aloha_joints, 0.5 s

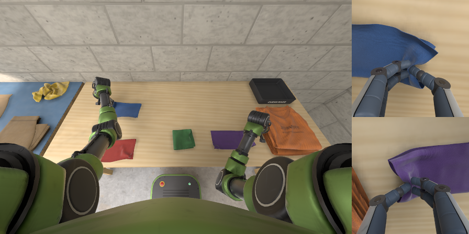R joints 31 2 115 -33 -94 -129, 402 -478 48, 0 1 -100, 1 100 1, 0, tips 0 -7 143, 12 9 145, -12 8 145. L joints 22 41 57 -35 -80 -115, 661 517 45, 0 -1 -100, 6 100 -1, 0, tips 0 6 142, 12 -8 144, -12 -7 145. Torso joints 580. Base. Head 0 58. Camera 103 0 771, 53 0 -85, 0 -100 0
[0.379, 0.708, 0.999, -0.618, -1.403, -2.000, 0.00, 0.000, 0.006, 0.142, 0.012, -0.008, 0.144, -0.012, -0.007, 0.145, 0.533, 0.035, 2.013, -0.584, -1.645, -2.257, 0.00, 0.000, -0.007, 0.143, 0.012, 0.009, 0.145, -0.012, 0.008, 0.145, 0.580, 0.000, 0.000, 0.000, 0.000, 1.011]

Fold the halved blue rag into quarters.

[0.362, 0.696, 1.034, -0.645, -1.423, -1.997, 0.00, 0.000, -0.011, 0.133, 0.012, 0.005, 0.138, -0.012, 0.007, 0.138, 0.506, 0.026, 2.034, -0.616, -1.652, -2.246, 0.00, 0.000, 0.010, 0.133, 0.012, -0.006, 0.138, -0.012, -0.006, 0.138, 0.580, 0.000, 0.000, 0.000, 0.000, 1.012]
